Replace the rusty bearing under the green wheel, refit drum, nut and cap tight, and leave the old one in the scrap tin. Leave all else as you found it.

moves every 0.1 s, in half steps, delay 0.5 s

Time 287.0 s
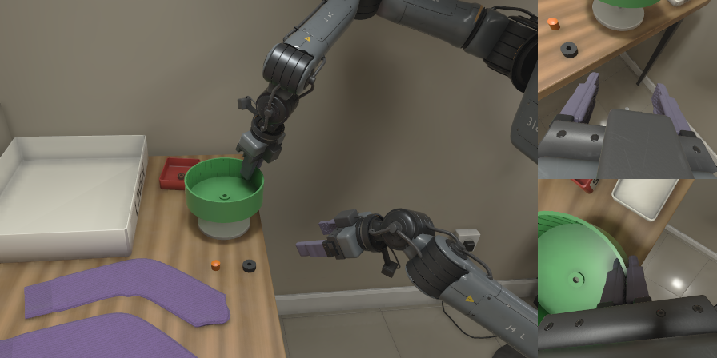C534 R497640462475594524567499574007e553543499 L532650420435557551562500579075e632643337

R500526500
R500524500
R498524499
R498524499
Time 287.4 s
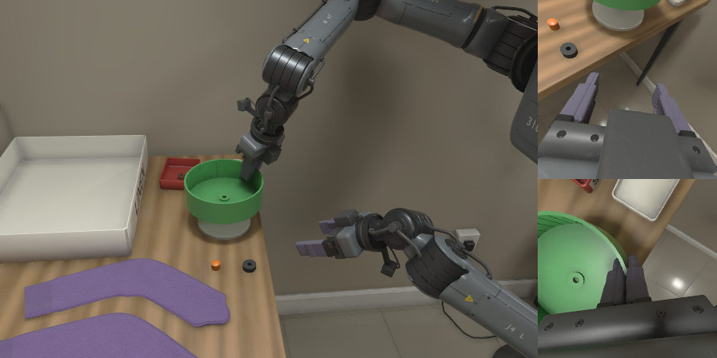C534 R497642462474594524567500574007e553544499 L532650420435557551562500579075e632643337

R500520500
R500512500
hold
hold
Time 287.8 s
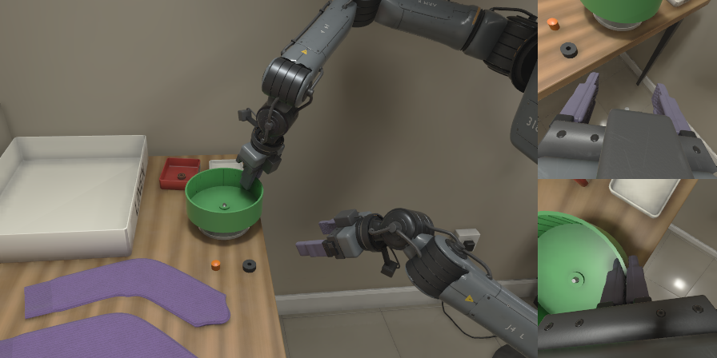C534 R497647462474594523567501574007e552547499 L532650420435557551562500579075e632643337

R500500500500500500525
hold
hold
hold
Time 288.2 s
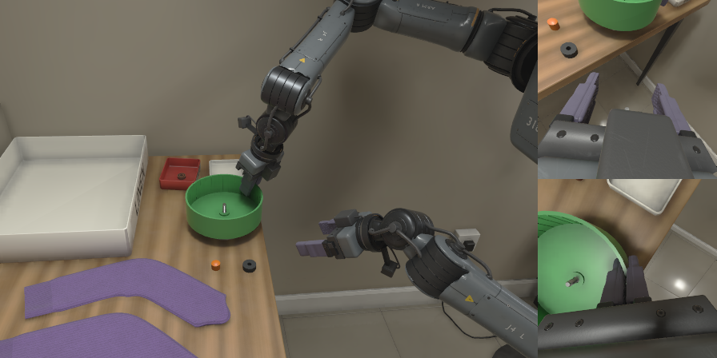C534 R497651462473594523567501574007e552550498 L532650420435557551562500579075e632643337

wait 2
R500496500
R500478500
R500458500
R498444499500496500500
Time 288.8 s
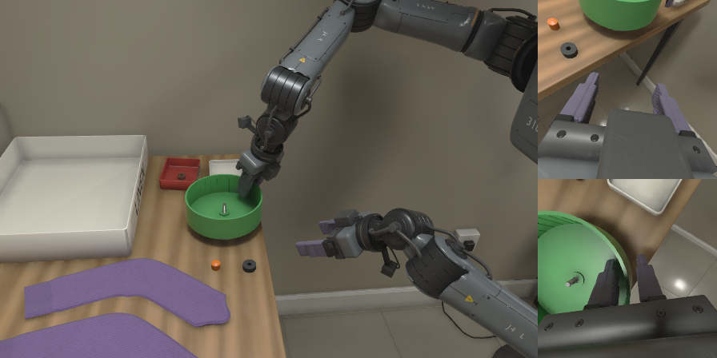C534 R497651462473594523567501574032e552550498 L532650420435557551562500579075e632643337

R499440489501488498500e511460506
R500452464504460495500e506462492
R500470434509430492500e502470478
R501486420511414489500e496480466
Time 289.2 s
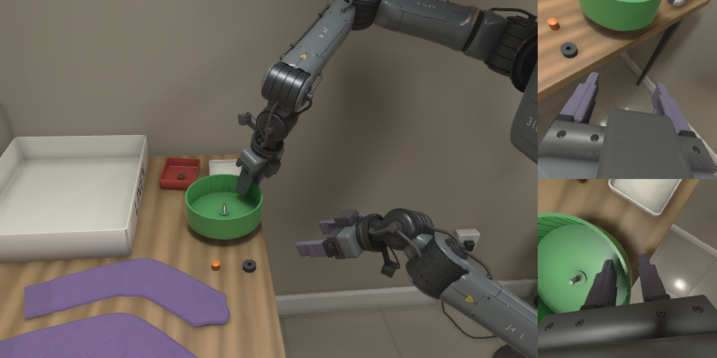C534 R497648462473594523567501574032e552549499 L532650420435557551562500579075e632643337

R501494417514412485500e493484457
R503500418514412483500e492488451
R503504421514412483510e493488447
R505508422512410481500
